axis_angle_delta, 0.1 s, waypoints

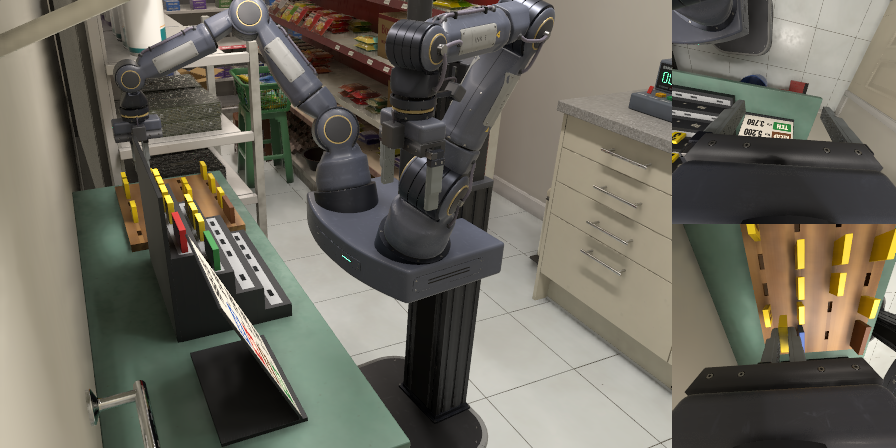R 501 -397 161, 0 0 -100, -99 11 0, 11. L 241 360 331, 0 0 -100, 0 100 0, 110. Base. Camera 788 1098 724, -44 -78 -45, -87 49 0

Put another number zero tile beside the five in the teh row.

right position: -1.9 7.1 1.7; rotation: 0.51 -0.46 -0.73 0.4; gripper: 0.0
left position: 0.0 0.0 0.0; rotation: -0.47 -0.88 -0.08 0.1
base: 0.0 0.0 0.0
